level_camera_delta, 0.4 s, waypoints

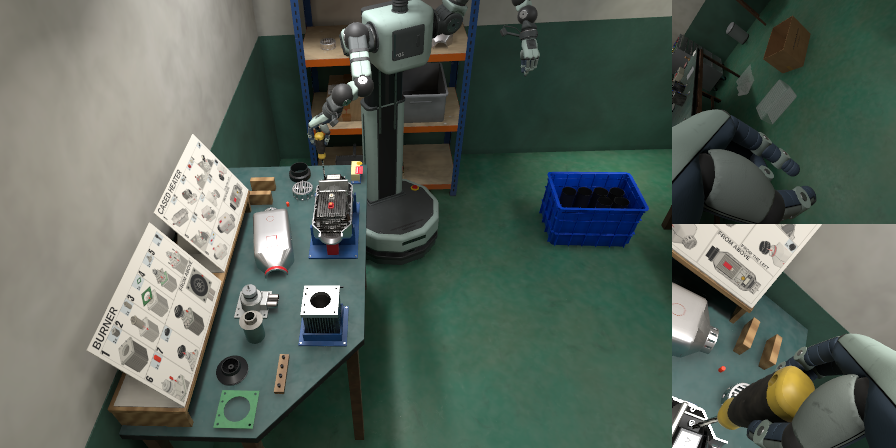R -123 948 1440, 4 100 -5, -93 5 36, 24, tips 12 19 104, 20 57 106, 6 55 105, -8 36 47. L 660 910 1778, 1 100 1, -8 -1 100, 5, tips 13 -26 104, 13 -52 106, 5 -36 63, -9 -34 56. Base. Camera 2060, -5 68 73, 100 7 0

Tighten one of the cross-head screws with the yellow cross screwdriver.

R495496501500409500485t503523493i498487496m500491496r500499501 L499499502500500500501t500501501i500500500m500500500r500500500 B500500500
